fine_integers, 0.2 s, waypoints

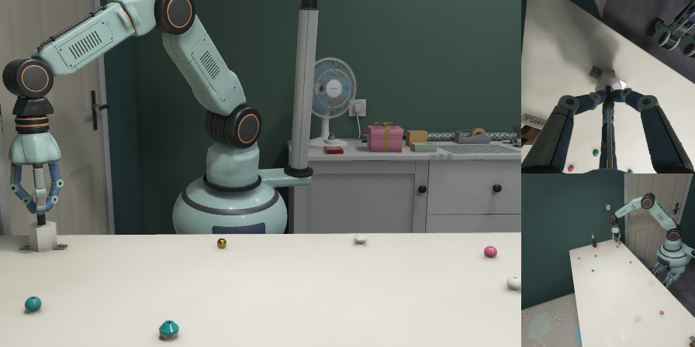R 306 -446 87, -1 0 -100, 24 97 0, 7, tips 0 -11 146, 11 6 145, -10 6 145. Base. Camera 1399 -231 349, -96 21 -19, 21 98 -1
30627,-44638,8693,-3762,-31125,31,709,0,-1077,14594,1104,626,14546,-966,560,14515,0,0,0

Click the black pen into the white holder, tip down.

30647,-44537,8993,-3765,-31115,-12,0,0,-376,14294,304,227,14146,-266,160,14215,2,16,-2
